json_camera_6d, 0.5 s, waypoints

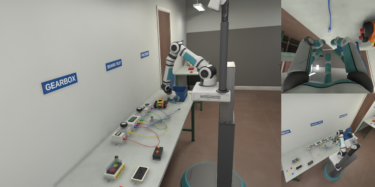R 369 76 2168, 49 57 66, -6 -73 68, 36, tips 0 -26 147, 25 -8 147, 16 21 146, -15 21 147, -25 -8 147. Base. Camera 843, -8 -96 -28
{"arm": {"position": [0.369, 0.076, 2.168], "rotation": [-0.870, 0.373, 0.322, -0.063, -0.732, 0.679], "gripper": 0.036, "thumb": [0.000, -0.026, 0.147], "index": [0.025, -0.008, 0.147], "middle": [0.016, 0.021, 0.146], "ring": [-0.015, 0.021, 0.147], "little": [-0.025, -0.008, 0.147]}, "base": [0.000, 0.000, 0.000]}

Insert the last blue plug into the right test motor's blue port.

{"arm": {"position": [0.368, 0.077, 2.167], "rotation": [-0.870, 0.374, 0.322, -0.064, -0.733, 0.677], "gripper": 0.037, "thumb": [0.000, -0.026, 0.147], "index": [0.025, -0.008, 0.147], "middle": [0.016, 0.021, 0.146], "ring": [-0.015, 0.021, 0.147], "little": [-0.024, -0.008, 0.146]}, "base": [-0.006, -0.019, -0.001]}
